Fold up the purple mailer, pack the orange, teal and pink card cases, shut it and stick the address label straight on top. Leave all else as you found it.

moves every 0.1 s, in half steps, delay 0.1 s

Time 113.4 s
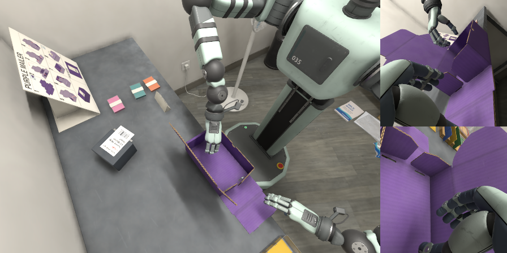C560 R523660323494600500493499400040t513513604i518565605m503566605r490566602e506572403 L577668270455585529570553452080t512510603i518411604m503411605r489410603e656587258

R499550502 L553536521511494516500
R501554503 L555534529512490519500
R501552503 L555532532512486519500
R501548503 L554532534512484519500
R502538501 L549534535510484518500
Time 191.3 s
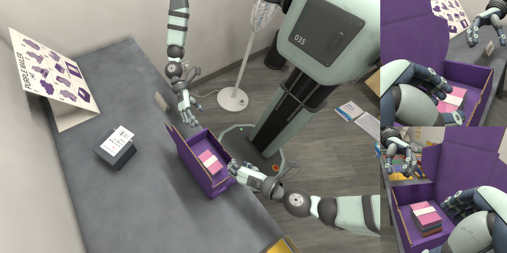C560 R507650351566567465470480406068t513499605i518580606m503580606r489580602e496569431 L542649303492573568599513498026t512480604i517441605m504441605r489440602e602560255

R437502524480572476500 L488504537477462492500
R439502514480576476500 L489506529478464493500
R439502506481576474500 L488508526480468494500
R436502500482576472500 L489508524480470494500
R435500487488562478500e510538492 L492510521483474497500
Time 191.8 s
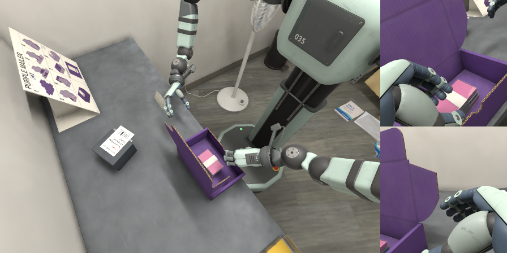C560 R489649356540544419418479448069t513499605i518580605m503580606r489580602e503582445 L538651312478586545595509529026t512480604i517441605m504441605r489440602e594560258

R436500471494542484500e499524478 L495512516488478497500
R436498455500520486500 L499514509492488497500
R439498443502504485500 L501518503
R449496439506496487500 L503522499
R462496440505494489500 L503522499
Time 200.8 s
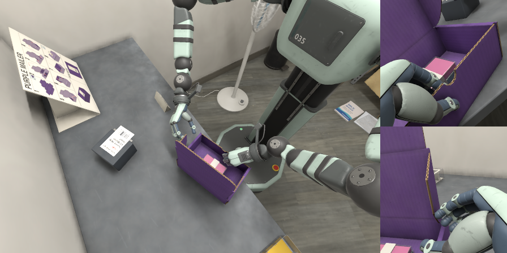C560 R502649329552555435424495435030t513517604i518560605m504560605r489560602e496577426 L537671317473591533590511543000t514464603i517453604m502459605r490464600e583581267

R569510503520490524500
R558514501518490523500
R549518500518490523500
R543522499517492522500
R533526497514494519500
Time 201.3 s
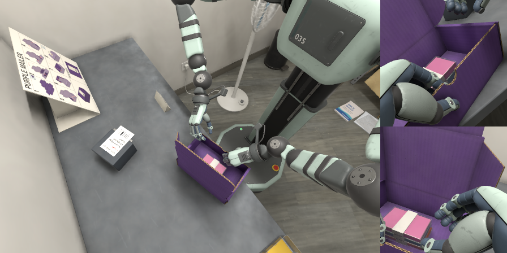C560 R518653331542577452433491427029t513518604i518560605m504560605r489560602e495573421 L537671317473591533590511543000t514465603i517453605m502459604r490464600e583581267

R523532498510496514500 Lt497465476r501501499
R513536499506498509500
R507542500504498505500 Lr501502499
R504538500502500504500
R504532500502502504500e506528490
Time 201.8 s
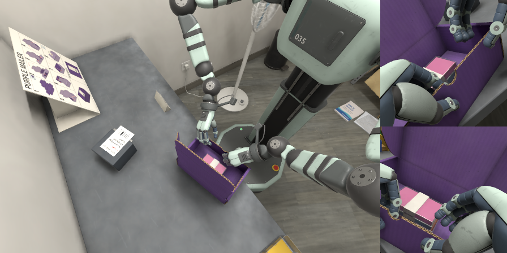C560 R523664330534585461437490423029t513518604i518560605m504560605r489560602e496579412 L537671316473591533590511543000t514465603i517453605m502459605r491464600e583581267

R506520502e505520496
R507510504502502501500e503512499
R507502507500506500500
R510500511500508500500 L500498500
R511498512500508500500
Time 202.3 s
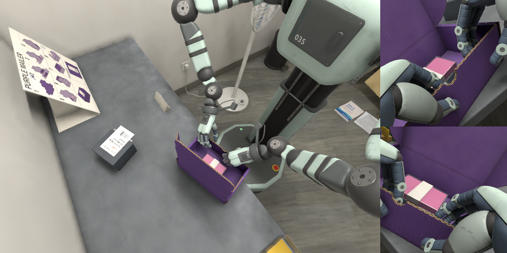C560 R524668331532586461435490425029t513518604i518560605m504560605r489560602e497583413 L538671316473591533590511543000t514465603i517454605m502459604r491464600e583581267

R511498512500510500500 L499500497
R511500512500512500500 L499500497
R511500509500512500500 L499500497
R512500507500512500500 L498500496
R513500506500512500500 L496500495
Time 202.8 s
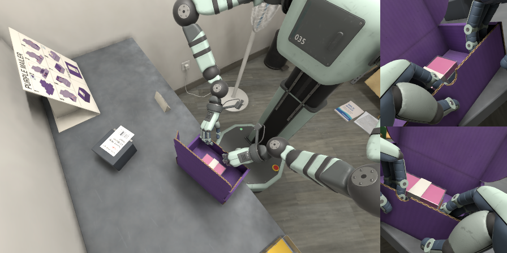C560 R526668333527586457427490432030t513518604i518561605m504561606r489561602e498587414 L537671316474591533590510543000t514465604i518454604m502459604r491464600e583580266

R513500506498514499500r500498500 L496500495
R515500507500514500500i500498500m499498499 L496500495
R513500506500514500500i500497500m499497499r500497499 Lt497464475i498521488m502510494r500503498
R511500505500510500500 L498500496
R510500504500506500500i499496499m500496499
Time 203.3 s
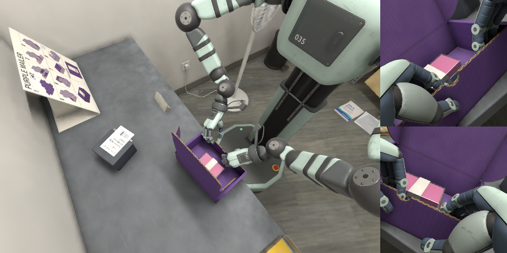C560 R528668334521586454419489442031t513518604i518561606m503562606r489562602e500591413 L536671315474591533590510543000t513466604i518455604m503459605r490462601e583580266

Rr501497499 Li498519489m501510495r501505497
hold
R505500503
Rt500499500m501498499r500499500 L498500499m498506497
R504490500t500496500i500502500m501503499r500503500
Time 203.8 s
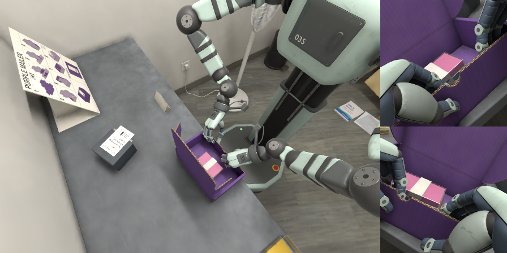C560 R529668334520586454418489444029t513518604i517560605m503560605r490560602e500592413 L536671315474591533590510543000t513466604i518456604m507458606r490461601e583580266

R501474498t500492500i500507500m501507500r500508500
R498458496t500490500i501512500m500512500r500513500 Lm500509495r502507496
R495452497t500488500i501514500m500514500r500513500 Lt499464476m500510494
R490454501497500498500t500488500i500513500m500513500r500512500e489468524
R486458508493502496500t500490500i500509500m500510500r500509500e492472535 Lm497507497r500506496
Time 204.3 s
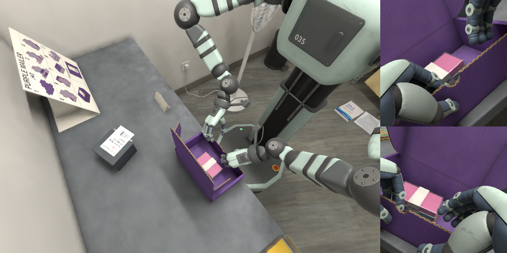C560 R528661334521586454418489444049t513509604i518571605m504571605r490571602e498587414 L536671315474591533590511543000t512466604i518456604m507458606r492461601e583580266

R473464523486504491500e496474552 L502500501
R458468540479508484500m500502500e501476577 L502502501
R446474551472510480500 L502504501i498518490m500510494
R442484554468512480500 Lm501511493r500506496
R433492545465514480500 L502508501
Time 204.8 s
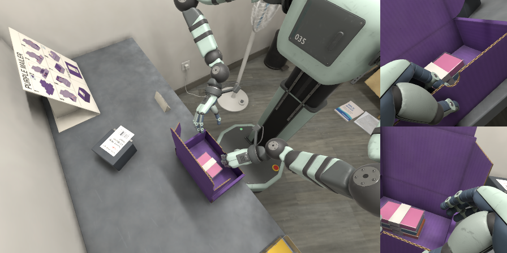C560 R519651340527576440414491450068t513499604i518580605m504580605r490580602e498580431 L536671315473591533590511543000t512466604i518455604m502458606r491460600e583580266

R425500536461514480500
R412504523458514480500 L503510499t499464476m500509495r500505496
R402506509457514482500 L502512501m499508496
R408504492467510484500 L502512501
R422502474482504487500 L502512501
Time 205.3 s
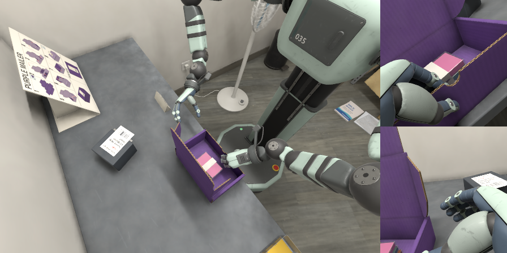C560 R495650348528541413406492466068t513499604i518580605m504580605r490580602e502585439 L536672315473590533590511543000t513465604i518455604m506457605r491460599e583580266

R436498459495498490500 Lm499509496r500504497
R447498452502492489500
R462498452505492492500
R477498454505492496500
R492498457503492499500 Lt507463474i498519489m499513491r500499501
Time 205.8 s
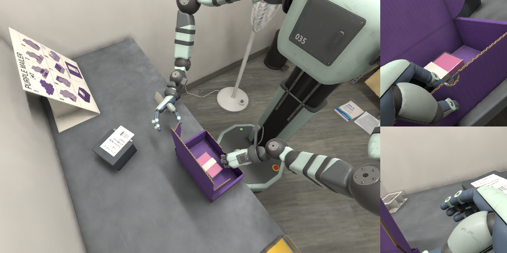C560 R481650338535535413407499463068t513499604i518580605m504580605r490580602e499584431 L536672315473590533590511543000t513465603i518455604m505457606r490460599e583580266

R500500460502492501500
R510502466500490500500e501512479
R516500475500490500500e501508487 Lt504464475m500513493r500502500
R519502488500492500500e499500487 L501512503
R520500494500492500500e498498489
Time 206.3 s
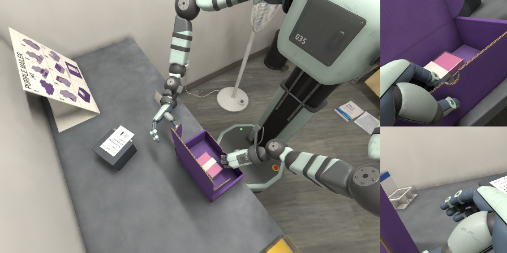C560 R482650328542536417411500455068t513499604i518580605m504580605r490580602e498586424 L536672315473590533590511543000t515464603i518455604m504457605r490459600e583580266

R515502495500494500500e500502496
R507500497t500499500
hold
hold
hold
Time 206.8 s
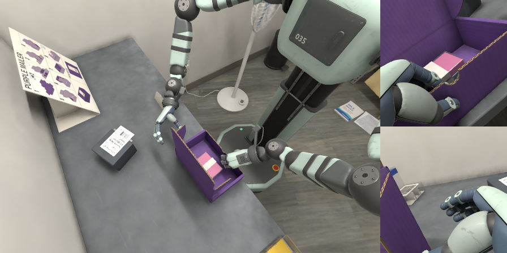C560 R485650327546536419413500451068t512499605i518580605m504580605r490580602e498586423 L536672315473590533590511543000t515464603i518455604m503457605r490459600e583580266

Rt500499500
hold
R499500497
Rt500499500
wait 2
R509494489500498500500t500501500i500498500m500498500r500497500
R516490479500496500500t500504500i500495500m500495500r500495500
R520490472500494500500m500495500r500494500
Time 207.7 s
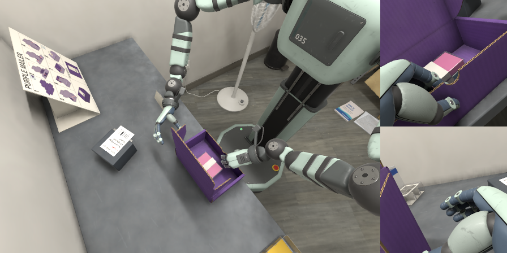C560 R485650326546536419413500451069t512498605i518579605m504580605r490580602e498585422 L536672315473590533590511543000t515464603i518455604m503457605r490459600e583580266

R520494472500494500500t501505500i500495500m500495500r500495500
R518496476t501505500i500495500m500495500r500495500
R514496478500498500500t502505500i500495500m500495500r500495500
R512498477500496500500t501505500i500495500m500495500r500495500
R509498478500496500500t502505500i500495500m500495500r500495500
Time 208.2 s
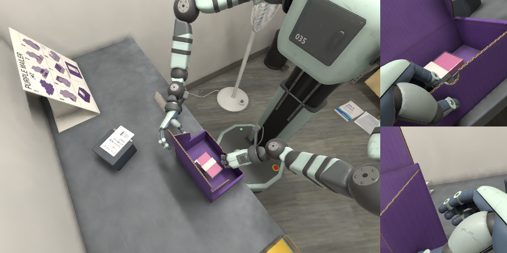C560 R490648320550536421415500447055t511504604i518571605m504572605r490572602e498585418 L536672315473590533590511543000t515464603i518455604m503457605r490459600e583580266

R507500478500496500500t502505500i500495500m500495500r500495500
R504500479500496500500t502505500i500495500m500495500r500495500
R503500481t501500500i500495500m500495500r500495500
R503500483i500495500m500495500r500495500
R502500485i500495500m500495500r500495500
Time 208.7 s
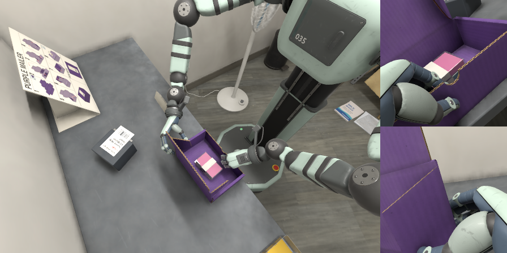C560 R492648314553536423417500444043t511508604i518564605m504564605r490563602e498586412 L536672315473590533590511543000t515464603i518455604m503457605r490459600e583580266

R500502488i500495500m500496500r500495500
R500502488i500495500m500496500r500495500
R499502490i500495500m500496500r500495500
R500502493i500495500m499496500r500495500
R500500493i500495500m499496500r500496500
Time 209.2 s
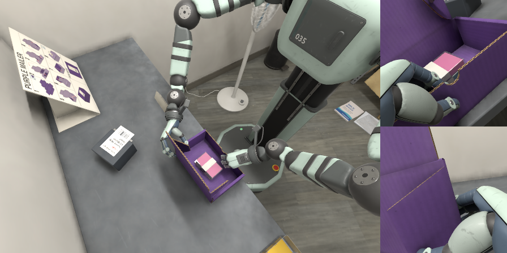C560 R492649311553536423417500444039t511506604i517557605m504558605r490557602e498586410 L536672315473590533590511543000t515464603i518455604m503457605r490459600e583580266

R499500494i500494500m500496500r500496500
Ri500494500m500495500r500495500
R501502498i500494500m500495500
Ri500494500m500495500r500495500
Ri500494500m500495500r500495500
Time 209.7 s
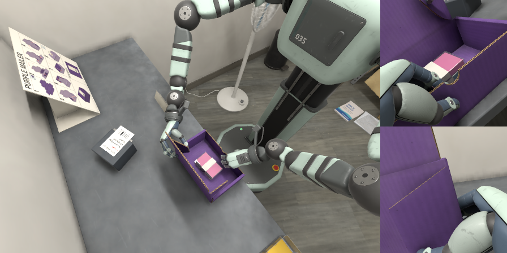C560 R491649310553536423417500444031t512506604i517548606m503551605r490550602e498587410 L536672315473590533590511543000t515464603i518455604m503457605r490459600e583580266

Ri500494499m500495500r500495500
Ri500496499m500495500r500495500
Ri500498499m500495500
Rt501509500i500498499m500500499r500496500
R500500500t501515499i500495498m500500499r500496500
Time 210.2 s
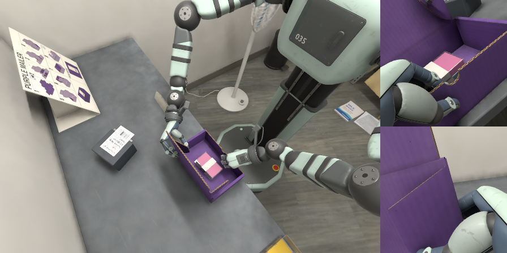C560 R491649310552536423417500444026t512505604i518543605m503544605r490543602e498587410 L536672315473590533590511543000t515464603i518455604m503457605r490459600e583580266

Rt502519498i499492497m500499498
Rt501516498i499491496
Rt501513498i499488495m500495499r500498500
Rt500509499
Ri500490496m501496500
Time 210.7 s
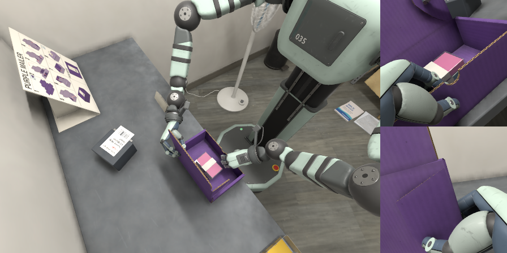C560 R492649310552536423417500444007t513520603i515538604m503541603r490539602e498587409 L536672315473590533590511543000t515464603i518455604m503457605r490459600e583580266

Rt500505500i502494498m500499500
R498502503t500501499i501499499m500502500r500501500
R498504503500498500500t500500499i500501500m499503500
R497506505t500500499i499503500m500504500r500502500
R497506508500498500500t500500499i500503500m500503500r500502500
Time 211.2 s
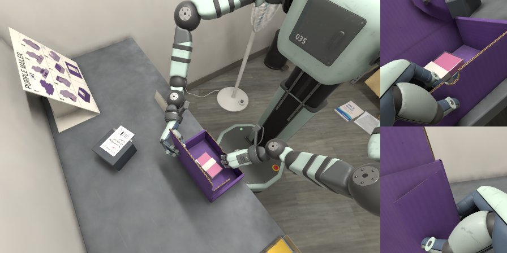C560 R491649310553536423418500443008t513518604i516537604m503541603r490539602e498587409 L536672315473590533590511543000t515464603i518455604m503457605r490459600e583580266

R496504510500498500500i499506501m500503500r500503500
R493502512t500497500i499510501m500505500r500505500
R486500522500502500500t500493501i499518499m500512501r500510500
R483498534500504500500t500489501i501525498m500518502r500517500
R478496545500506500500t499486501i502522500m500519502r500518500
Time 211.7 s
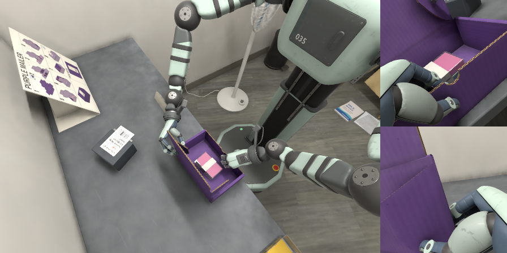C560 R489650314553536423418500443025t513512604i515549604m503550604r490547602e498587413 L536672315473590533590511543000t515464603i518455604m503457605r490459600e583580266

R478498545500508500500t500488500m500514501r500518500
R482498540500508500500t500495500r500511500
R486498529t500502500i501502501r500507500
Rt500506500
R498500503t500506500
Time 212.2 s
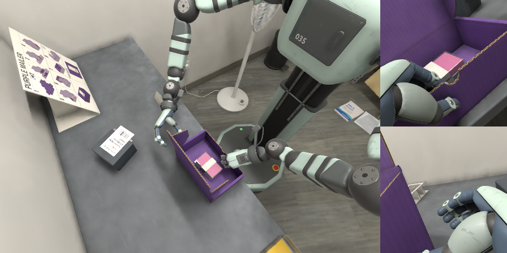C560 R484650324549536420415500448054t513501604i517567605m503567605r490566602e498585419 L536672315473590533590511543000t515464603i518455604m503457605r490459600e583580266

Rt500505500
Rt500504500
Rt500503500 L500500500500500500500
Rt500503500
Rt500503500
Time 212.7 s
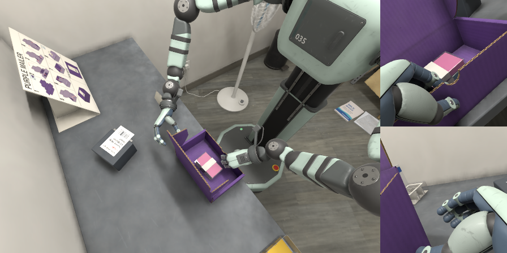C560 R484650324549536420415500448047t513508604i518568605m503568605r490568602e498585419 L536672315473590533590511543000t515464603i518455604m503457606r490459600e583580266

hold
hold
L502498501i498520489m502514491r500503499
hold
hold
hold
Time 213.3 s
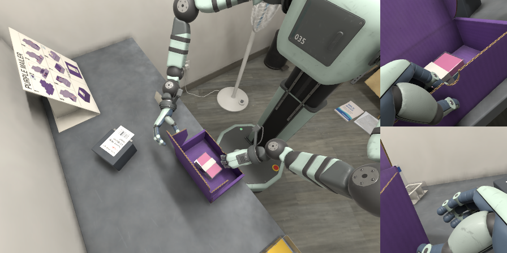C560 R484650324549536420415500448045t513511604i518568605m503568605r490568602e498585420 L536671315473590533590511543000t514464603i517454604m503457606r489459601e583580266

R505494518497504505500t500499500i500501500m500501500r500501500 L504506500t504467479i499518490m502513492r501503499
R508490536495508511500t500496500i500504500m500504500r500505500 L506510502498498499500t501484493i500509497m501506497r501501499
R511488550494510513500t500493500i500508500m500508500r500508500 L506506502t500501500i500499500m500500501r500499500
R513484551494510513500t500490500i500510500m500510500r500511500 L508498503499496497500m500499500
R518482542494506513500t500488500i500511500m500512500r500511500 L508488503r499499500
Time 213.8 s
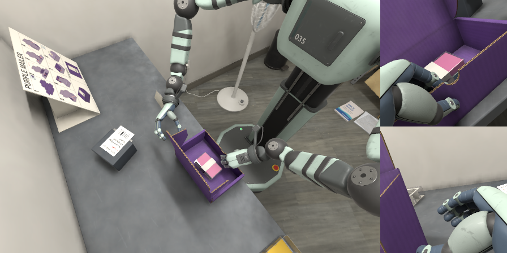C560 R485648332541537417412492453054t513506604i518573606m503573605r490573602e498584428 L536672315473591532589511544000t515466603i518453605m503456607r490458601e583580266

R527476529494498517500t500489500i500510500m500511500r500510500 L506478502500496500500t500500499i500500499m500500499r500499500
R540462508487474527500t500492500r500507500 L506464502t500501500i500499500m500499499r500498500
R551448490480450535500 L506456502t500505500i500494500m500494499r500493500
R555442480476438537500 L504456500t499507501i500492501m500490500r500491501
R557442477477434540500 L503462499t499506501m501492500r500492501
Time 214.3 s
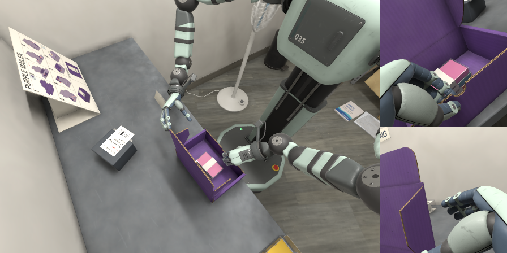C560 R493640336548537420425471441079t513493604i518585606m503585605r490585603e498581430 L537665315472591532588511546003t514468603i518451604m503454605r489456601e584575265

R561440475476434542500 L504466500t499503501i500497501m501496500r500495501
R564438474477436540500 L507470500503504499500i500500501
R563436471482448536500 L512474489515522502500i500502500m500501500
R556436467488466530500 L518478478528540508500t499500500i500503500
R539442461495490523500 L523482472537552512500
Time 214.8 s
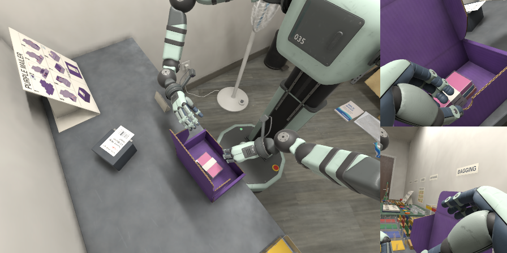C560 R510622329572547449486437423079t513493604i518585606m503585605r490586603e494570416 L538655314475588541592509537015t513474605i518446605m503447605r489447602e591564259

R520450453498512518500 L523486467542558512500
R505446437501536522500e498436492 L523488467545556512500
R495438419502554527500e502430485 L522492469546548510500
R488438407503564528500e507436471 L520498475541518510500
R481444403505568529500 L519502481540482508500
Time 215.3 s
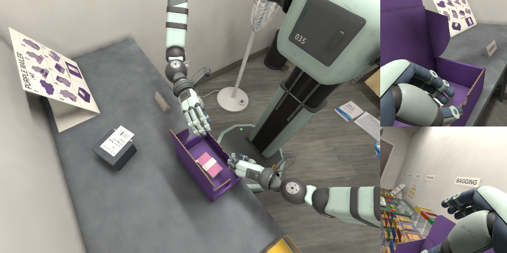C560 R512608311544560434481434427079t513493604i518585606m503585605r490586603e495553411 L544652306494562578599514497013t513474605i518447605m503447605r489447602e600569255

R481456414506560525500 L516504486540454508500
R482470432505546518500 L512506489541438507500
R480484445507534511500 L508508491542430505500
R478492453507528507500 L505508492542428505500
R473498452511526505500 L502508494539432506500
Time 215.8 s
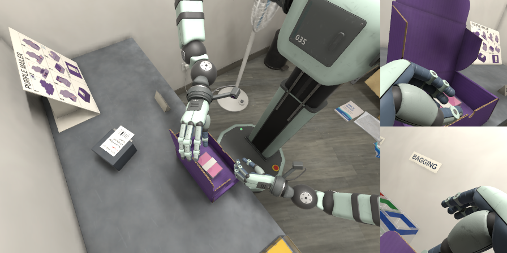C560 R506600292503569427464433435079t513493604i518585606m503585605r490586602e498545398 L546652303456533583590513542013t513474605i518447605m503447605r489447602e614587256

R467502444514528504500 L499508494536436504500e540584542
R463504439517528503500 L490510494524456503500e535562534
R466506441519526503500 L478508493509482501500e516532520
R473504457515520502500 L464506496502496501500e492512509
R482502479509514501500 L461506499e480506506
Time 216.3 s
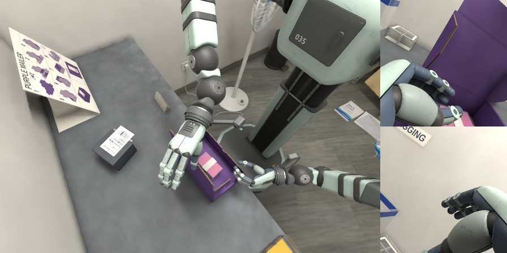C560 R497601276484577439451440437079t513493604i518585606m503585605r490586602e504543383 L542654299421512561561500579013t513474605i518447605m503447605r489447602e622604264

R490500496 L472502503
R498498503502502501500 L488498504
L500498504
hold
hold
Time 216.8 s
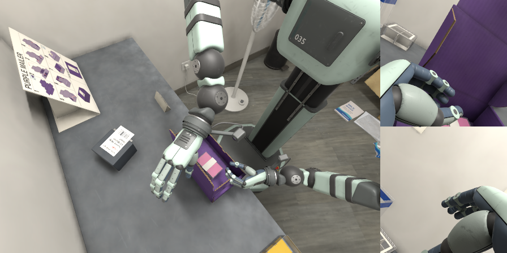C560 R494602273480580443447442438079t513493604i518585606m503585605r490586602e506544379 L536655299421512560561500579013t513474605i518447605m503447605r489447602e619605265

hold
hold
L500500504
R501498506
hold
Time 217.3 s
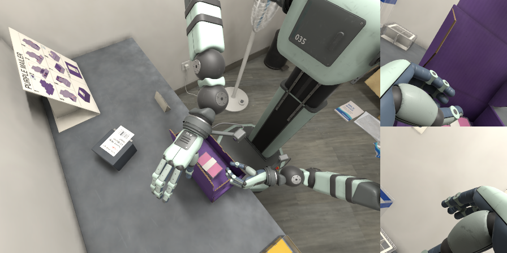C560 R494602273480580443447442438079t513493604i518585606m503585605r490586602e506544379 L536655299421512561561500579013t513474605i518447605m503447605r489447602e619605265

hold
R504514505501500498500 L501504503t500499500i500501500m500502500r500501500
R509530508504502498500 L501510503t500495500i500505500m500505500r500504500
R514536511505504496500 L499516502500498500500m500506500r500505500
R524532515 L499516502t500495500i500506500m500506500r500505500
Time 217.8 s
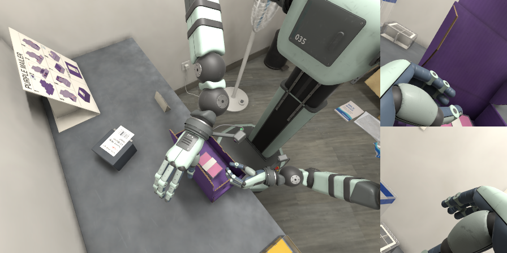C560 R496607274480582446445445437079t513493604i518585606m503585605r490586602e506546378 L536657299421511560560501580007t513470605i518451606m503451606r490450602e619607266

R537522528e494512506 L500518504t500495500i500506500m500506500r500505500
R553512540e491504514 L501518506t500495500i500506500m500505500r499504500
R568506553e492498516 L504516505502500497500t500495500r499504500
R577504558499500502500e493502512 L504514505t501490496i499507497m500504498r499503500
R575510557495500504500e496508502 Lt503477489i498515493m501508496r499503500
